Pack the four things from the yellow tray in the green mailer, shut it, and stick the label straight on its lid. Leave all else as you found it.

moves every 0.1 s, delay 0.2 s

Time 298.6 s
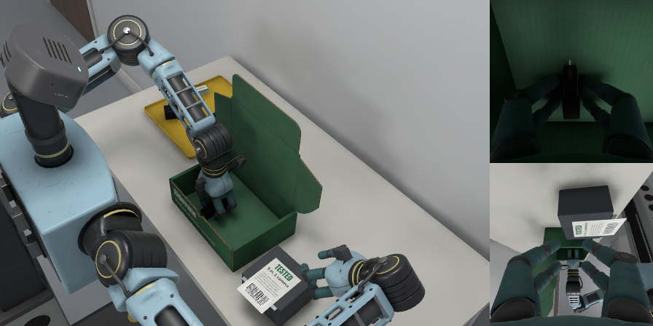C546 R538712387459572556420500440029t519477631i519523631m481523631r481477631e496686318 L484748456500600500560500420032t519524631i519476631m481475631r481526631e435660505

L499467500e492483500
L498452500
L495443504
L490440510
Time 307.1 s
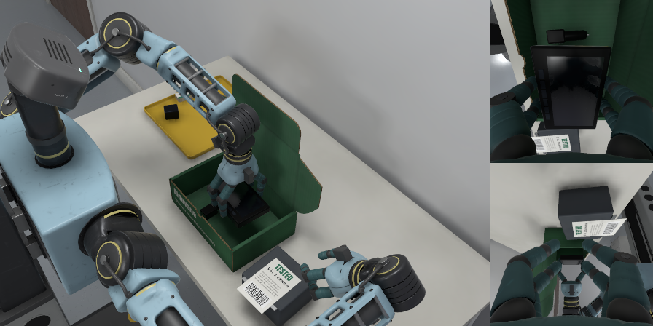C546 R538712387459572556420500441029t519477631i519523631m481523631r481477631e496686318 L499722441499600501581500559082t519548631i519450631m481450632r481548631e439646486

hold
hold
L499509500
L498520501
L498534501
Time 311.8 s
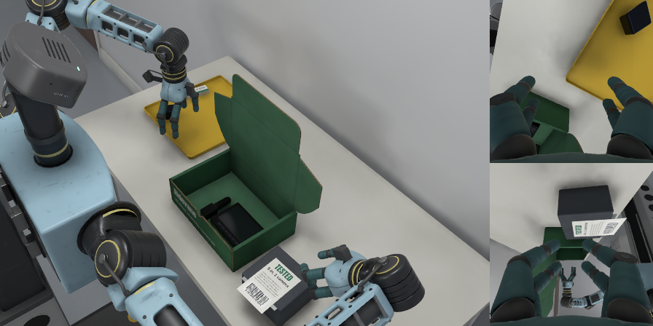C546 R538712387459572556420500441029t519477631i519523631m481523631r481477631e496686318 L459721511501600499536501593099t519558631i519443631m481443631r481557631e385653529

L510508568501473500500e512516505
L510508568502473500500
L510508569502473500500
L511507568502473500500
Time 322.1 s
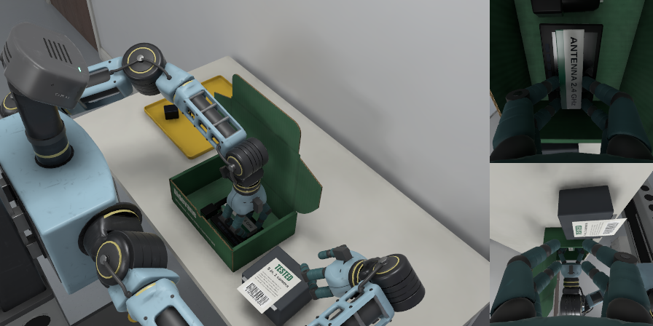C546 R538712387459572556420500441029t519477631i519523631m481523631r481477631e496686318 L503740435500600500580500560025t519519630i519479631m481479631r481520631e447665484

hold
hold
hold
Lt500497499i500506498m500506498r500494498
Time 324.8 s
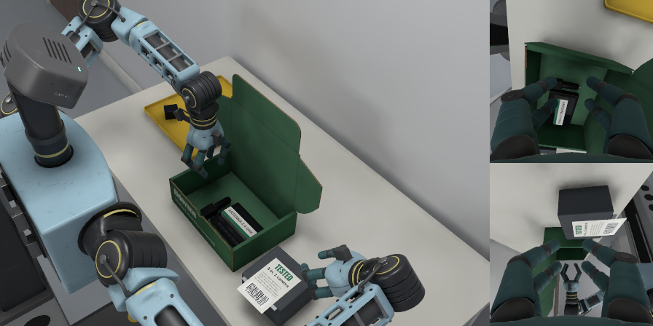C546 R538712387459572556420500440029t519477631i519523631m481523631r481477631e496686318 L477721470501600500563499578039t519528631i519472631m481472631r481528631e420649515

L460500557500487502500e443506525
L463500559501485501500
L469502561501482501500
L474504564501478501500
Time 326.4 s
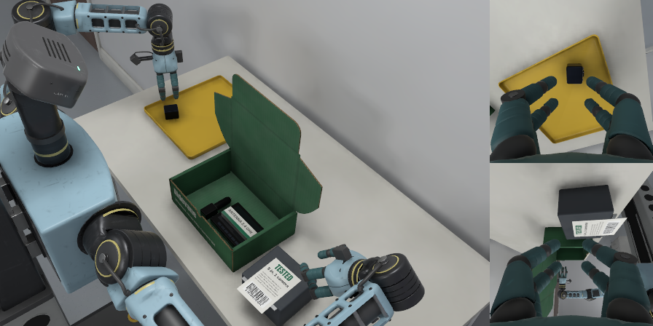C546 R538712387459572556420500441029t519477631i519523631m481523631r481477631e496686318 L447726547500600499480501598039t519528631i519472631m481472631r481528631e372665532

hold
hold
L499509499t500506500i500494500m500494500r500505500
L499519499
L499531499e503513503
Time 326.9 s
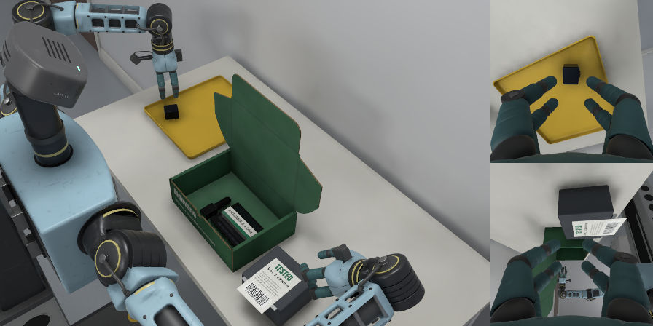C546 R538712387459572556420500440029t519477631i519523631m481523631r481477631e496686318 L447726548500600500478500598040t519528631i519472631m481472631r481528631e371666532

L499537499e504517504
L499538499e503514503
L499534499r500501500e503510502
L499529499
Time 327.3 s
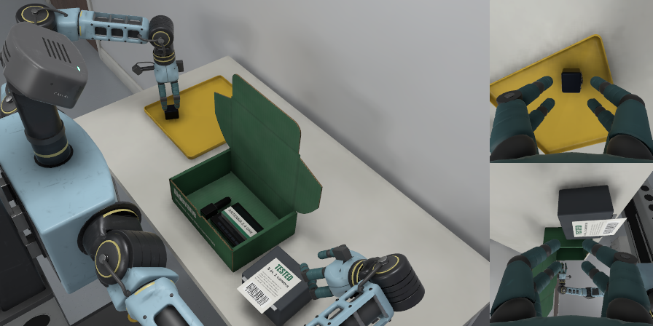C546 R538712387459572556420500441029t519477631i519523631m481523631r481477631e496686318 L447735547500600500479500598050t519533631i519467631m481467631r481533631e372669533

L499523499
L499515500
hold
L499502500
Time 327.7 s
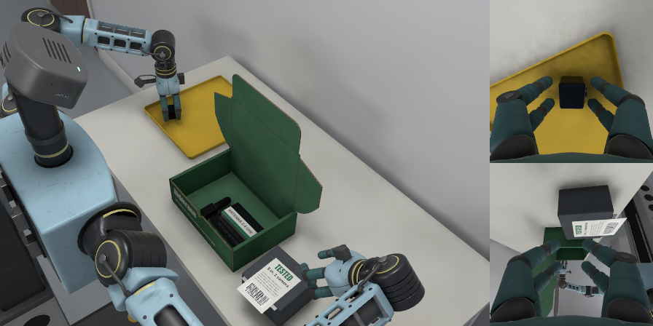C546 R538712387459572556420500441029t519477631i519523631m481523631r481477631e496686318 L447746547500600500478500598051t519534631i519467631m481467631r481533631e373672534

hold
hold
Lt500495500i500505500m500505500r500495500
hold
Lt500495500i500505500m500505500
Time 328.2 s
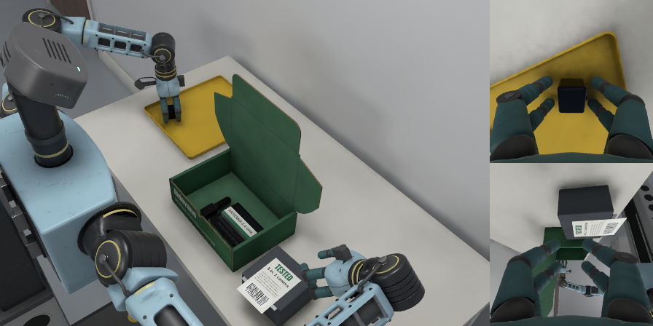C546 R538712387459572556420500440029t519477631i519523631m481523631r481477631e496686318 L447747547500600500478500598050t519533631i519467631m481467631r481533631e374672534

Lt500496500i500505500m500505500r500495500
Lt500496500i500505500m500505500r500495500
Lt500496500i500505500m500505500
Lt500496500i500505500m500505500r500495500
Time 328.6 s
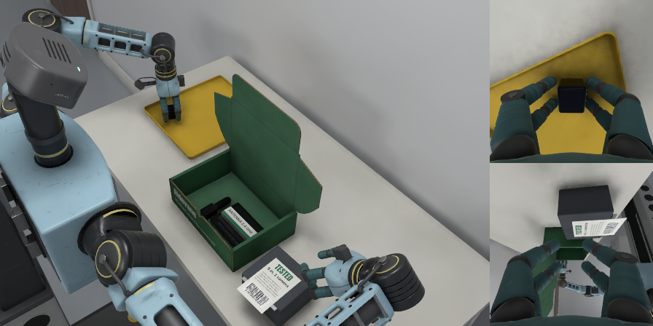C546 R538712387459572556420500440029t519477631i519523631m481523631r481477631e496686318 L447747547500600500478500598038t519527631i519473631m481473631r481527631e373672534

Lt500501500i500499500m500500501r500499500
Lt500497500i500506499m500506499r500494499
Lt500493498i500512496m500512496r500488496
Lt500489497i500517495m500517494r500483495
hold
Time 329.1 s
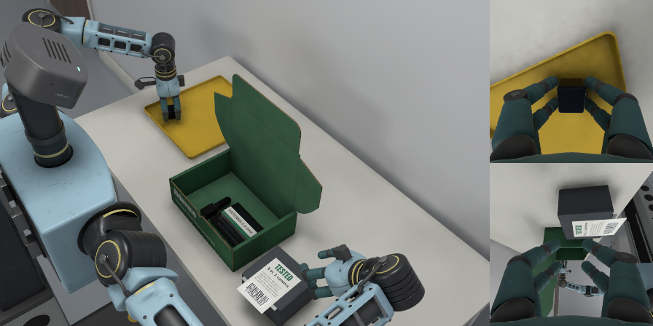C546 R538712387459572556420500440029t519477631i519523631m481523631r481477631e496686318 L447747547500600500478500598035t519526631i519475631m481475632r481525631e373672534

L499493500
L499482500
L500467497
L501452493500503500500
L504447481500509500500
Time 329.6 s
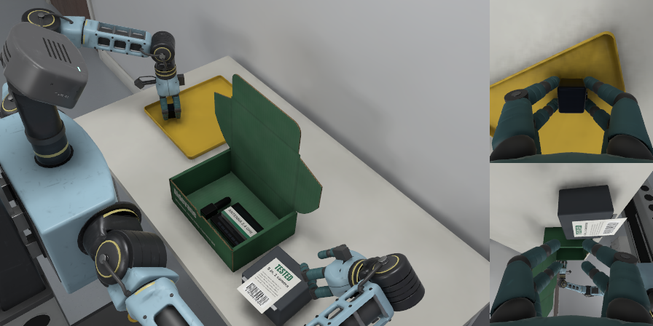C546 R538712387459572556420500440029t519477631i519523631m481523631r481477631e496686318 L447746547500600500478500598031t519524631i519477631m481477631r481524631e373672534

L507452465500517500500
L511464449500524501500
L513477438500529501500e515485499
L514486433500532501500e521484499
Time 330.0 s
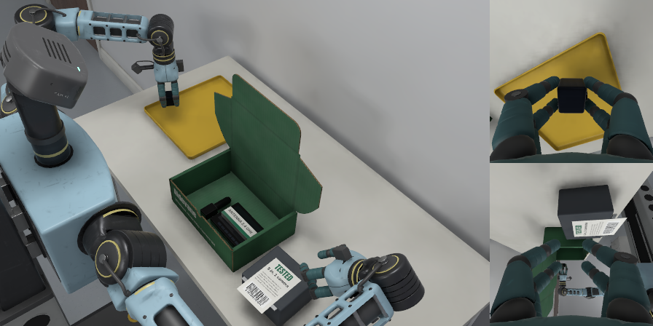C546 R538712387459572556420500440029t519477631i519523631m481523631r481477631e496686318 L448730542501600500487500599031t519524631i519477631m481477631r481524631e372669533

L514490431499533500500e525484498
L514491431499533500500e530484497
L514491431499533500500e534484495
L516493431499531500500e541484493
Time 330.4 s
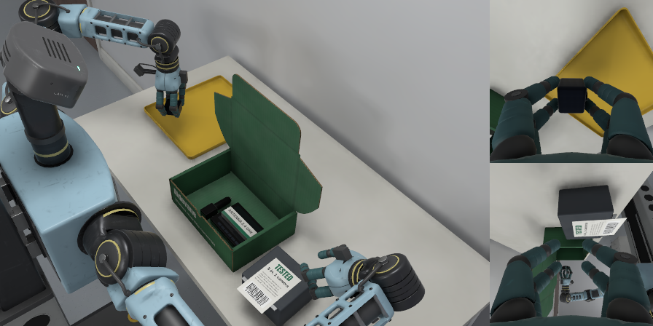C546 R538712387459572556420500440029t519477631i519523631m481523631r481477631e496686318 L453723521500600501521499598031t519524631i519477631m481477631r481524631e377663533

L520495432499528500500e548484489
L526498434499524500500e555486485
L531501436499521500500e560489480
L535502439498519500500e561493476
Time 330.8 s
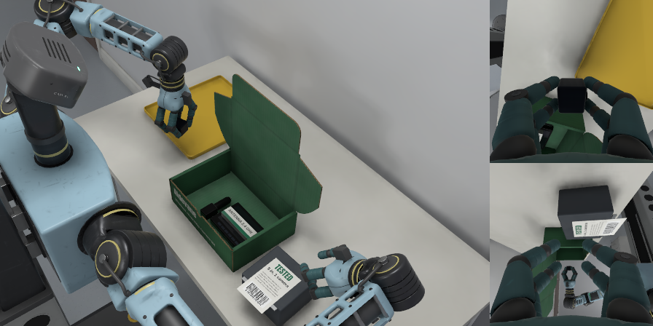C546 R538712387459572556420500440029t519477631i519523631m481523631r481477631e496686318 L459721499500600501554499584031t519524631i519477631m481477631r481524631e390658531

L537503441498517499500e559495472
L534502448498515499500
L527502457499512499500
L518501471499509499500
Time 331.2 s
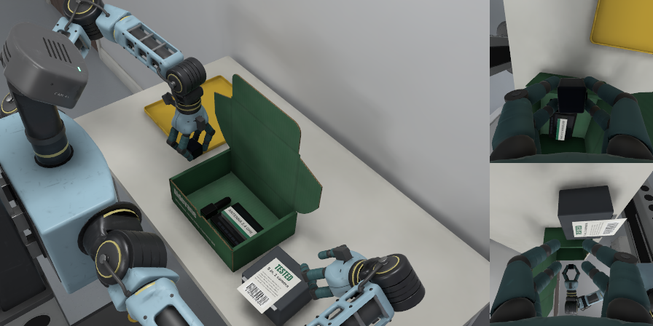C546 R538712387459572556420500440029t519477631i519523631m481523631r481477631e496686318 L471721479499600501572500569031t519524631i519477631m481477631r481524631e410654523

L509501484
hold
hold
hold
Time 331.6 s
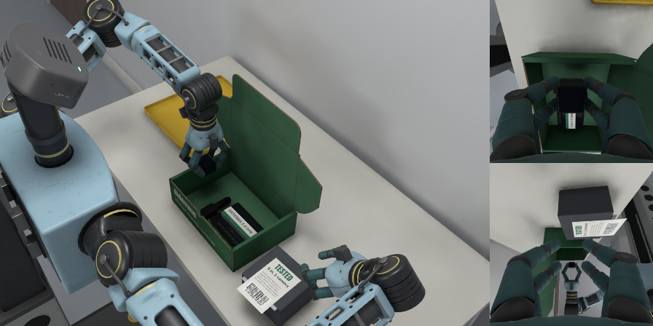C546 R538712387459572556420500441029t519477631i519523631m481523631r481477631e496686318 L479722467499600500580500561031t519524631i519477631m481477631r481524631e421654517

hold
L499508500
L499519500
L499533500
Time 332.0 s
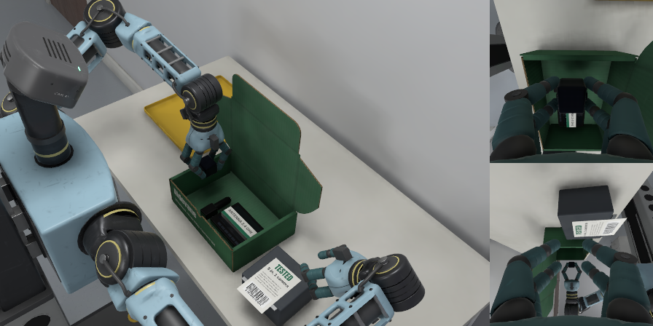C546 R538712387459572556420500440029t519477631i519523631m481523631r481477631e496686318 L479722467500600500580500560031t519524631i519477631m481477631r481524631e422654516

L499543501
L499548501
L498547501
L498539500
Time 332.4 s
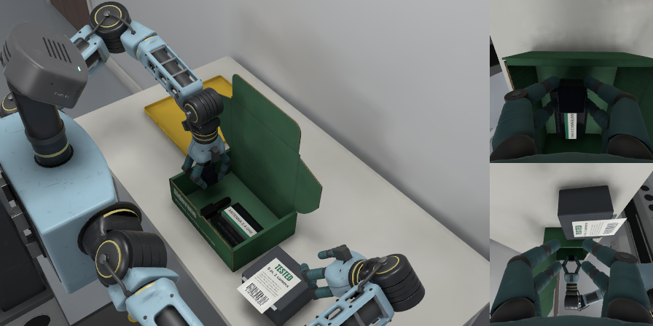C546 R538712387459572556420500441029t519477631i519523631m481523631r481477631e496686318 L479733467500600500580500560031t519524631i519477631m481477631r481524631e424658517

L498529500
L498517500
hold
hold
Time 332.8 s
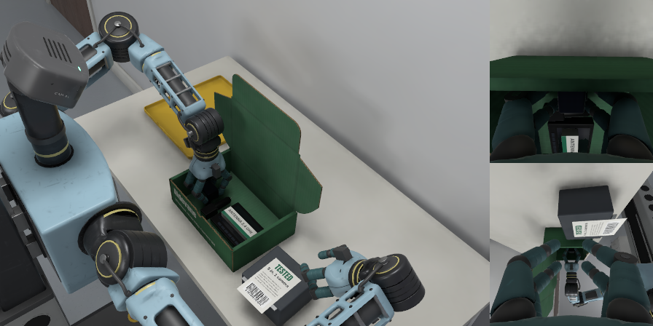C546 R538712387459572556420500441029t519477631i519523631m481523631r481477631e495686318 L479745467500600500580500560031t519524631i519477631m481477631r481524631e427665517

L499499500
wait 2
Lt500495499i500508498m500508498r500492498
Lt500499500i500499500m500499500r500499500
Lt500502500i500498500m500498500r500502500
Lt500504500i500496500m500496500r500504500
Lt500506500i500495500m500494500r500506500
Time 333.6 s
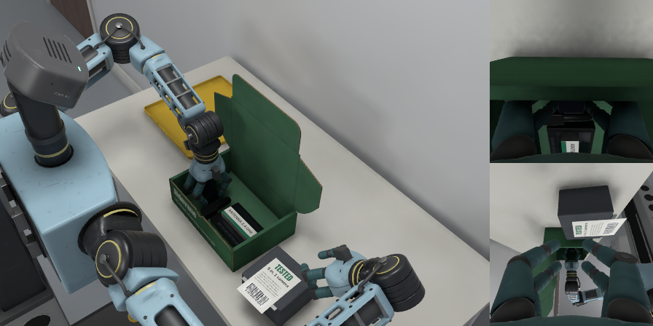C546 R538712387459572556420500440029t519477631i519523631m481523631r481477631e496686318 L479747467500600500580500560032t519524631i519476631m481476631r481524631e427666517

Li500495500
Lm500497500
hold
hold
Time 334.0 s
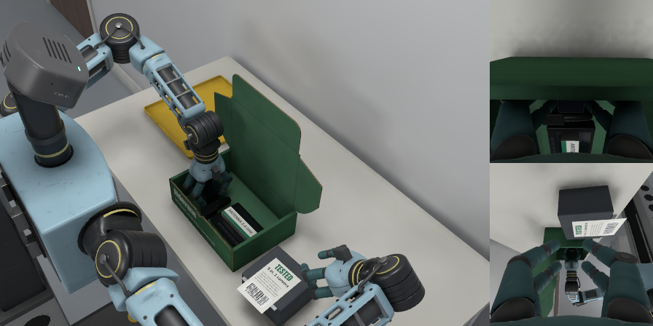C546 R538712387459572556420500440029t519477631i519523631m481523631r481477631e496686318 L479747467500600500580500560043t519530631i519471631m481470631r481529631e427666517

Lr500501500
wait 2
R499498500 L499498500
R499493500e501493501 L499494500e501492498
R498486500e501486501 L499487500e501485498
R498478500e501479501 L499479500e501478499
R498471500e501473501 L498472500e500474499
